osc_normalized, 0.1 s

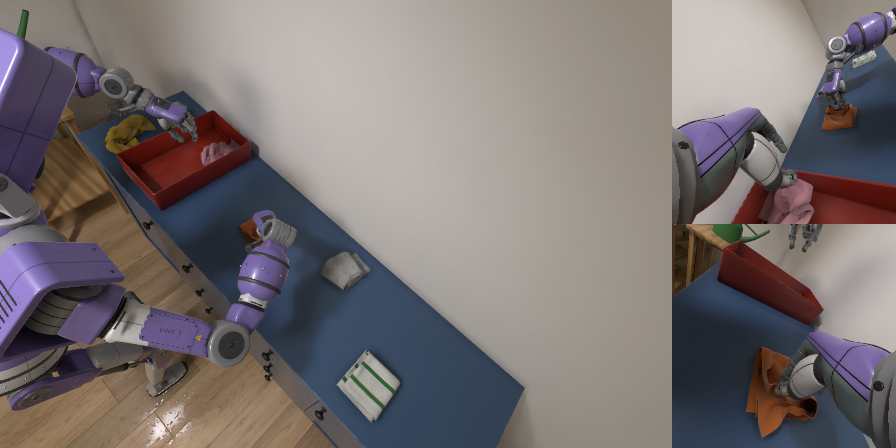R 524 -181 48, 3 8 -100, 40 91 8, 0, tips 14 40 125, 17 52 126, 6 45 63, -10 43 56. L 524 163 203, 19 -25 -95, -58 75 -31, 18, tips 15 -24 124, 15 -70 126, 6 -43 75, -10 -40 66. Base. Camera 180 -614 1000, 49 26 -83, 67 -73 16

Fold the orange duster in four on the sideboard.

[-0.004, -0.015, -0.002, 0.000, -0.010, -0.100, 1.00, 0.000, 0.000, 0.000, 0.000, 0.000, 0.000, 0.000, 0.000, 0.000, 0.000, 0.000, 0.000, 0.000, 0.000, 0.000, 0.000, 0.000, 0.000, 0.64, 0.000, 0.000, 0.000, 0.000, 0.000, 0.000, 0.000, 0.000, 0.000, 0.000, 0.000, 0.000, 0.000, 0.000, 0.000]
